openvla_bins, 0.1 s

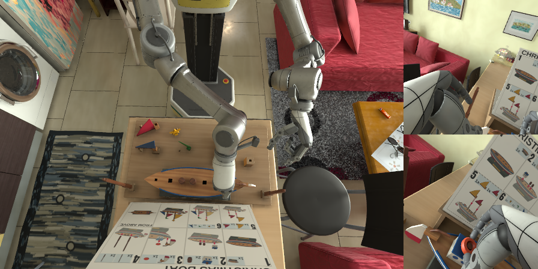R 78 167 730, -1 34 94, -9 94 -34, 17, tips 16 28 122, 18 73 124, 7 48 69, -11 45 62. L 243 61 661, -60 67 44, -63 -74 25, 28, tips 14 -20 134, 17 -82 135, 7 -47 80, -11 -44 72. Base. Camera 1767, 0 -33 -94

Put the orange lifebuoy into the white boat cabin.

128 129 129 128 128 128 4 128 128 128 128 128 128 128 128 128 128 128 128 128 128 128 128 128 128 69 128 128 128 128 128 128 128 128 128 128 128 128 128 128 128
